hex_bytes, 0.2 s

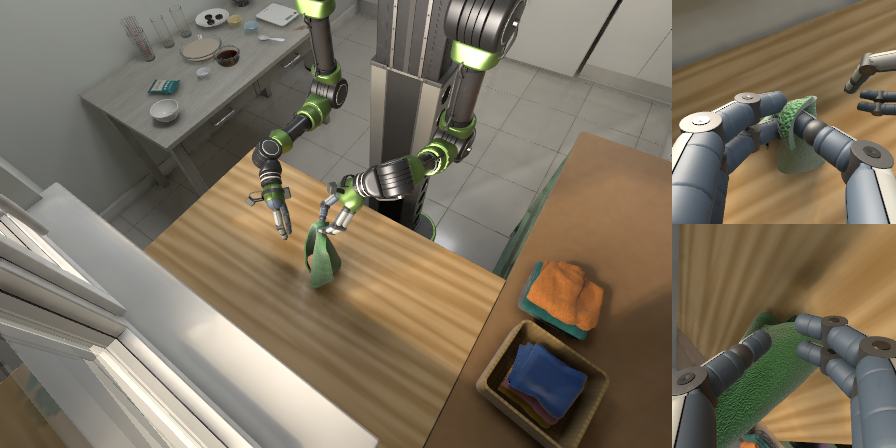R -214 884 528, 14 83 -55, -11 56 82, 18, tips 0 -18 146, 12 17 146, -12 17 147. L -85 766 469, -65 64 -41, -45 11 89, 0, tips 0 8 143, 12 -7 145, -12 -6 145. Base. Camera 1833, -6 85 53, 100 7 0

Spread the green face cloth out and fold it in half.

7FF7F87F5800800800D73800800800800800800800800800800800800800800800FFF800800800800800800800800800800800800
